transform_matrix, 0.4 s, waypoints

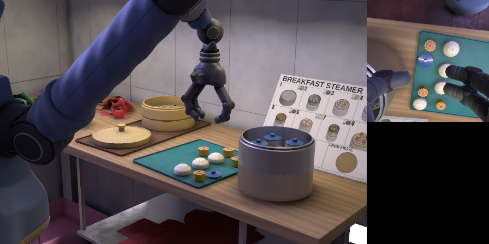R 432 -573 1014, -2 0 -100, 32 95 0, 50, tips 0 -38 161, 15 35 162, -15 35 162. Base. Camera -1017 -1061 1455, 89 35 -28, 37 -93 0
matrix: -0.946 0.325 -0.015 0.432 0.325 0.946 0.004 -0.573 0.016 -0.001 -1.000 1.014; gripper: 0.050; thumb: 0.000 -0.038 0.161; index: 0.015 0.035 0.162; middle: -0.015 0.035 0.162
base: 0.000 0.000 0.000

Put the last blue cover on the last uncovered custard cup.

matrix: -0.714 0.700 -0.013 0.439 0.700 0.714 0.008 -0.565 0.015 -0.004 -1.000 0.975; gripper: 0.051; thumb: 0.000 -0.037 0.161; index: 0.015 0.036 0.162; middle: -0.015 0.036 0.162
